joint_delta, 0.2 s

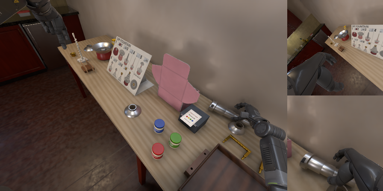R joints 22 25 3 71 37 -31 10, 623 -405 71, 50 25 -83, 84 -39 39, 60, tips 15 9 125, 23 84 126, 6 84 125, -10 40 66, -21 39 59. L joints 115 60 -91 83 -111 90 -129, 534 443 443, 0 2 -100, -84 -54 -1, 70, tips 15 -4 124, 24 -89 126, 6 -89 126, -10 -40 66, -21 -39 60. Torso joints 386. Base. Head 11 45. Camera 72 17 661, 70 14 -70, 20 -98 0

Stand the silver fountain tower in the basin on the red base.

R506495494484501512494499t500501500i500500500m500500500r500500500l500500500 L500500500500500500500501t500501500i500499500m500500500r500500500l500500500 B500500500
